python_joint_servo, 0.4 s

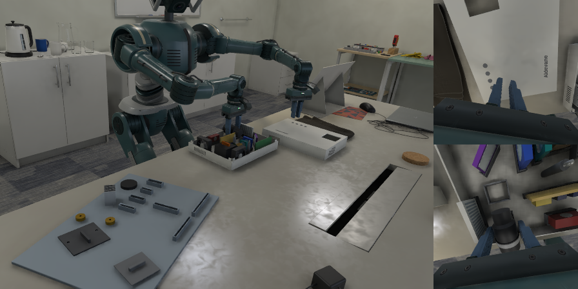R joints 73 2 -93 95 -108 87 95, 350 84 42, 1 2 -100, -3 -100 -2, 52. L joints 84 55 -90 87 87 -85 6, 509 332 104, 1 1 -100, -44 -90 -1, 16. Torso joints 332. Base. Camera 1170 -1067 578, -57 72 -40, 77 64 7
right.servo_j([1.274, 0.037, -1.618, 1.653, -1.881, 1.522, 1.662])
right.gripper.move(0.052)
left.servo_j([1.474, 0.962, -1.574, 1.516, 1.511, -1.481, 0.103])
left.gripper.move(0.016)
torso.move(0.332)
base.move(0.000, 0.000, 0.000)

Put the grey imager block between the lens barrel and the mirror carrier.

right.servo_j([1.356, 0.107, -1.521, 1.693, -1.789, 1.604, 1.705])
left.servo_j([1.474, 0.959, -1.574, 1.513, 1.511, -1.482, 0.103])
